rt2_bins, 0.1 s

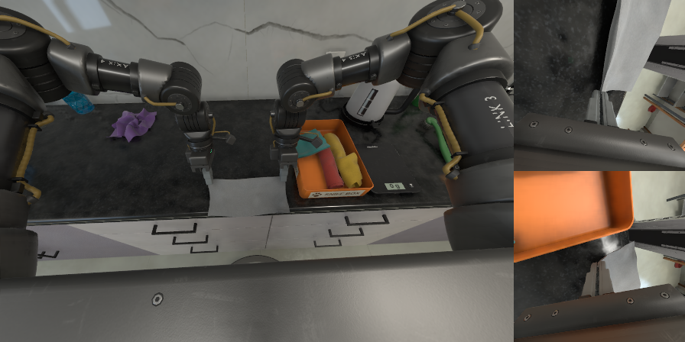R 414 -106 45, -33 0 -94, -94 0 33, 2. L 416 135 44, -34 0 -94, -94 0 34, 2. Base. Head -3 56. Camera 121 -4 523, 56 -3 -83, -5 -100 0

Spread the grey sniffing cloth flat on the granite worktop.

0 137 128 127 128 126 128 254 136 127 128 128 126 128 254 128 128 128 128 128
